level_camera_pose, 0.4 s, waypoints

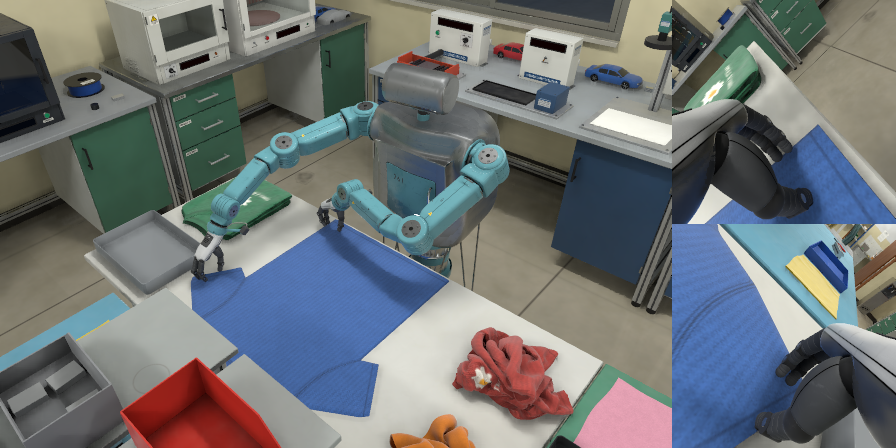R -449 1178 1330, 0 100 0, -69 0 -72, 44, tips 16 17 124, 21 77 125, 4 77 125. L -61 1178 1561, 0 100 0, 72 0 -69, 45, tips 15 -17 124, 21 -77 125, 4 -77 125. Base. Camera 1204, -3 60 80, 100 4 0
R388795582500600500431500428044t500500500i500500500m500500500 L485794640500600500572500431045t500500500i500500500m500500500 B500500500

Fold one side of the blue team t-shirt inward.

R388797582500600500431500428045t500501500 L485795640500600500572500431045t500499500
